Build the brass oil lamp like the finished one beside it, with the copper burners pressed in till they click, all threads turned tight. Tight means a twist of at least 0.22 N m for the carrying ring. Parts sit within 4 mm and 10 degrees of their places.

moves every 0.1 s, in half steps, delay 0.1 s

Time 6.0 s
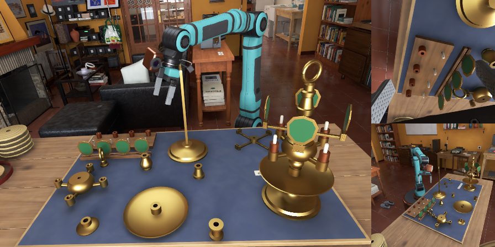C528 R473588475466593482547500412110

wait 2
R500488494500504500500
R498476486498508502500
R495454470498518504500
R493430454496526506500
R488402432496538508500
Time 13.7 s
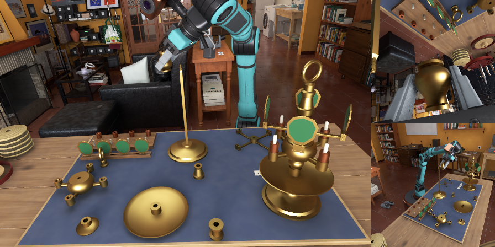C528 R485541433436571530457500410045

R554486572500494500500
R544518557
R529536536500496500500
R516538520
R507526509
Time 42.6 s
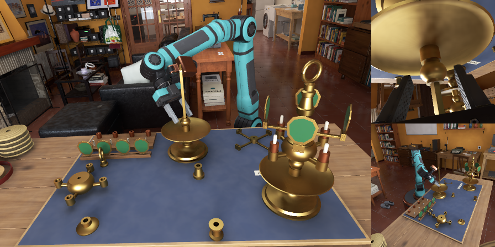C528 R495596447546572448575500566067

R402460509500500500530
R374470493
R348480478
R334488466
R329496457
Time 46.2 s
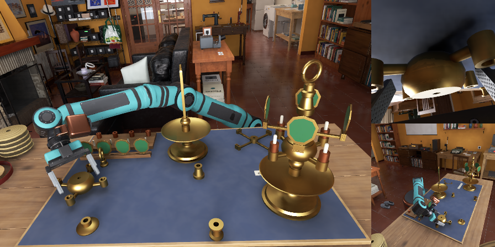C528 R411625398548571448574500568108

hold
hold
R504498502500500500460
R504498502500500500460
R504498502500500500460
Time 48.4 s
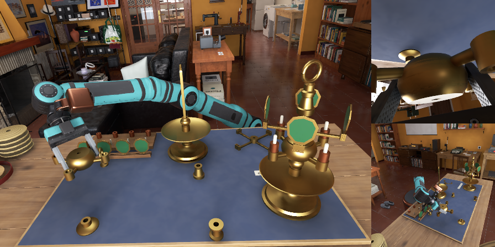C528 R420600397548571449574499568084

R603344541
R604346547
R606350552
R608350557
R609354560
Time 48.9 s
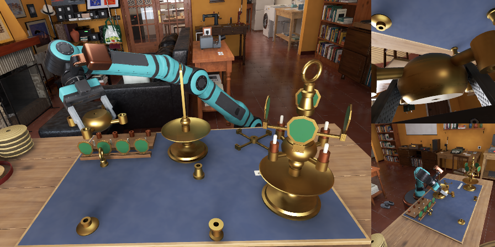C528 R439572404548571448574500568084

R611356564
R614360567
R618366572
R624376577
R629390585
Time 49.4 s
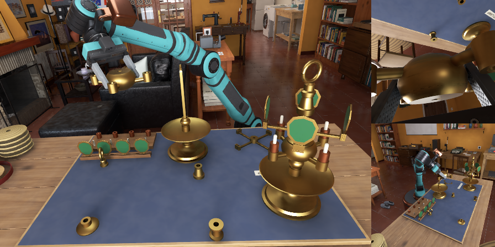C528 R459546415548571449574500568084

R635412592
R637434600
R636464602
R628492600
R605522583500498500500
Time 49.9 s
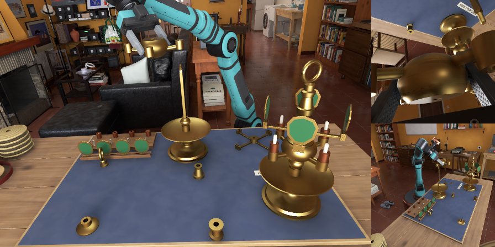C528 R483531432548571448574500568084

R580542563
R547550539
R525544520
R510528510
hold
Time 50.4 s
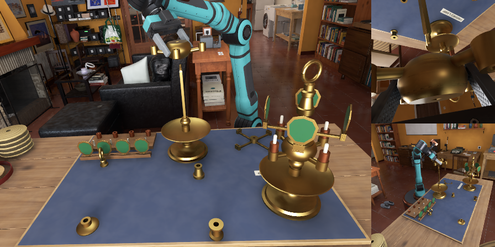C528 R498537443548571448573500568084

hold
hold
hold
R504504502
R504514502499498502500
R504526502
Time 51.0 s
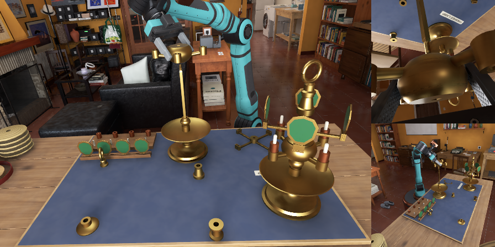C528 R498540443548571449573500568084

R504532502
R504538502502500501500
R503540504
R503548504
R503560504500500500500
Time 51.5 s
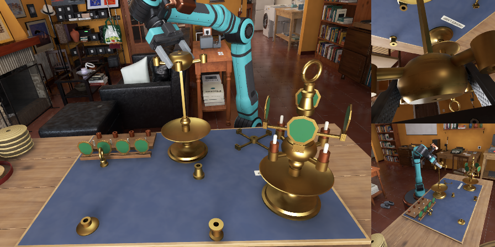C528 R498547443548572449573500569084

R503584504
R504604502
R504620502
R504630502
R504630502
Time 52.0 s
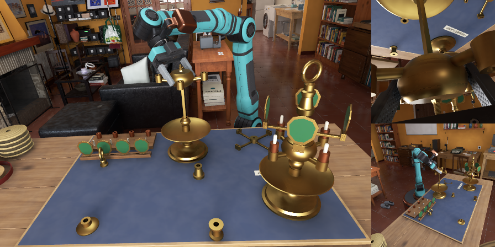C528 R498562443548571449573500569084

R503622504
R503602504
R503578504
R503554504
R503536504
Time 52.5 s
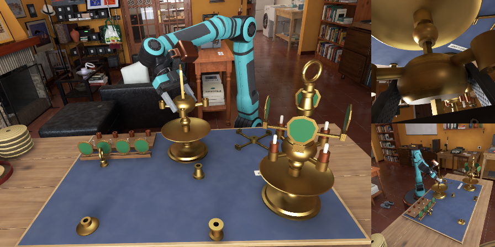C528 R498585443548572449573500569084

R504520502
hold
hold
hold
R504500502500500500525
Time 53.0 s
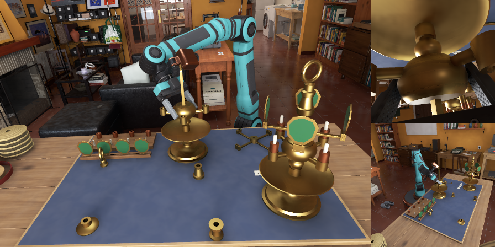C528 R498590443548572449573500569084

hold
hold
hold
hold
hold
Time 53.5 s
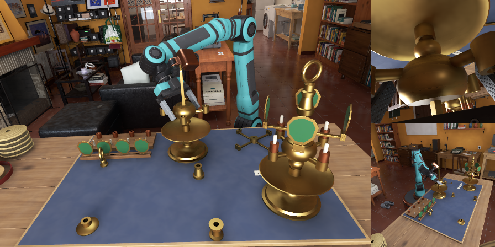C528 R498591443548572449573500569109

R496490507
R491480513
R479462525
R468446537
R457432545
R448422549
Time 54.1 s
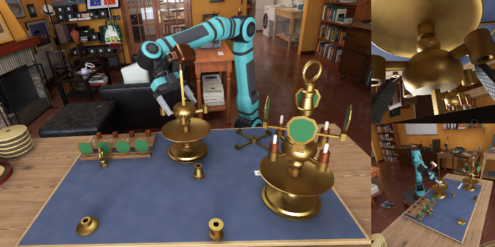C528 R495586447548572449573500569109

R439426537
R432434520
R422446501
R418456487
R427466483
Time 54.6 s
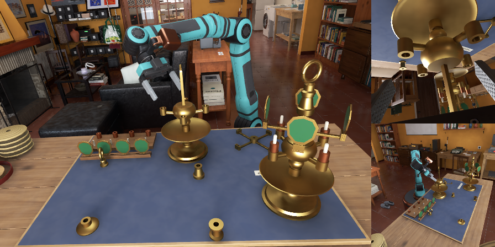C528 R484574452548572449573500569109

R447476485
R471484491
R487490495
hold
hold
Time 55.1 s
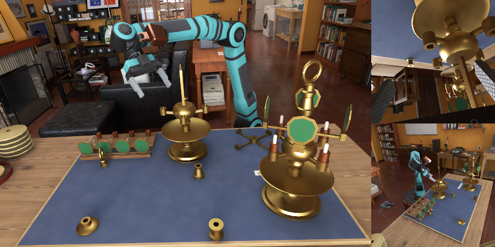C528 R474570449548572449573500569109

hold
hold
B500499500
B503491500
B507476500
B511460500
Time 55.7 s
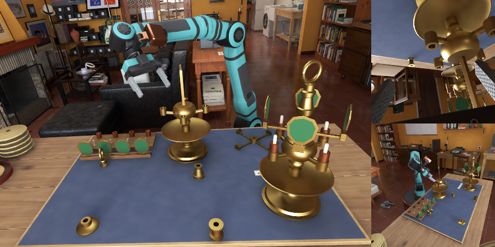C528 R472569449548572449573500569109

B512451500
B512452500
B510461500
B506478499
hold
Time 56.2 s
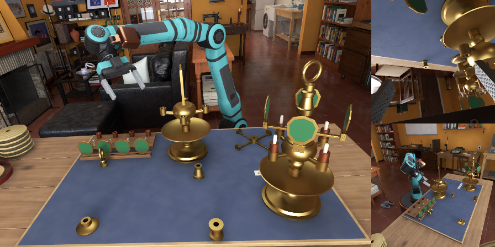C528 R449570450548571449573500569109

hold
hold
hold
hold
hold
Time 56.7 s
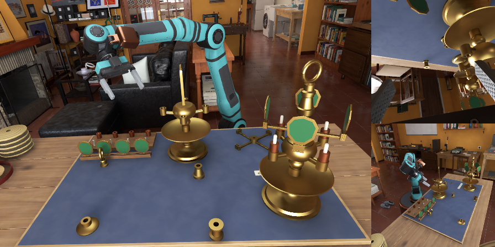C528 R449570450548572449573500568109

hold
R499502493
R494508481
R487520457
R477532433
R468544405
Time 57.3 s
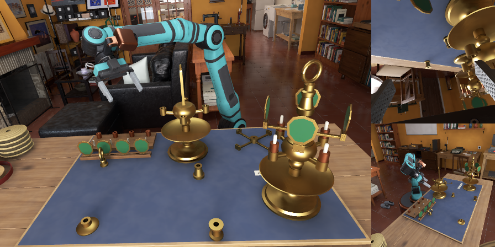C528 R447572446548572449573500568109

R459556382
R452566367
R446570357498500499460
R443572355498500499460
R441572354497500501460
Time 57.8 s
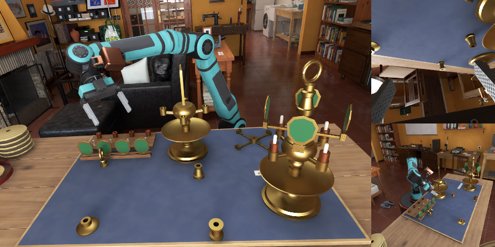C528 R439583424548572450573499569096

R442574353499500502467
R441574355
R443576355
R448580355498500499500
R458584356
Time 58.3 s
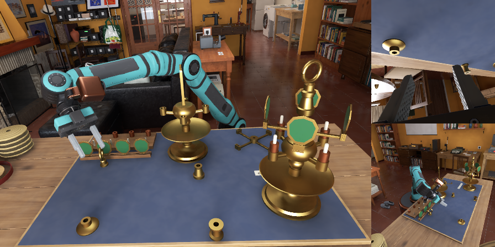C528 R427597396548572450572500569052

R469586362
R482584376
R493574398
R502558426
R508540452
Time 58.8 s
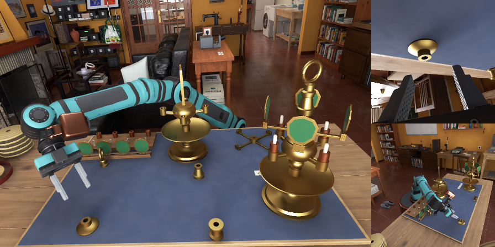C528 R422613372549572450572499569052

R507522474
hold
hold
hold
hold
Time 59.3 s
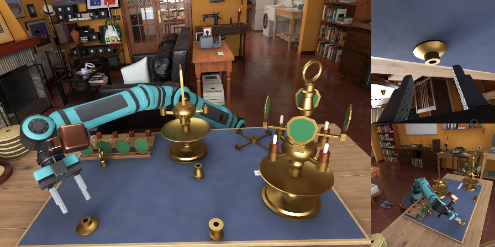C528 R422617368548571449573500569052

R506504497
R512510491
R521524482
R531536474
R533540470
R532538472500502500500
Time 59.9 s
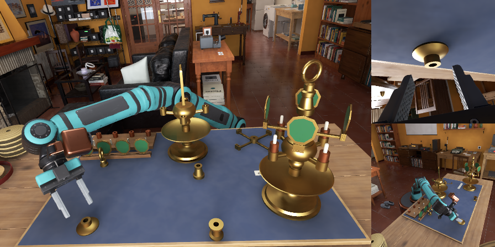C528 R425620365549571449572500569052

R526530478
R520522484
R515512490
hold
hold
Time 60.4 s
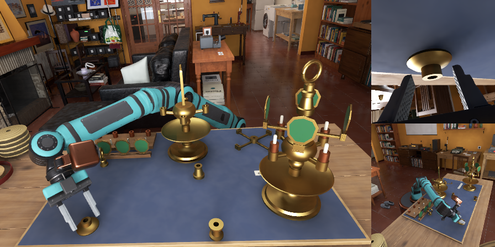C528 R429627361548571449573499568052

R504498502500500500460
R504498502500500500460
R502498501500500500460
hold
hold
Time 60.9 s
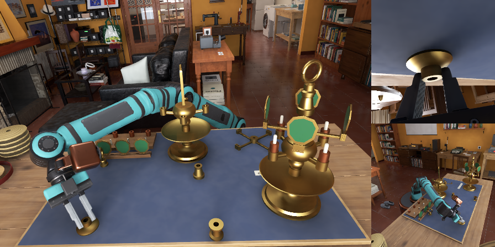C528 R429627360548571449573499568024

hold
R504484502
R505470503
R510440510497502501500
R518412521497504501500
R532382542497510501500
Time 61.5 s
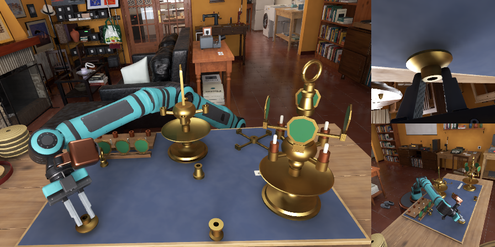C528 R430623361548571449573499568024

R544362562498514499500
R557352577498520499500
R566348588498522499500
R572352596500524500500
R577356599500526500500
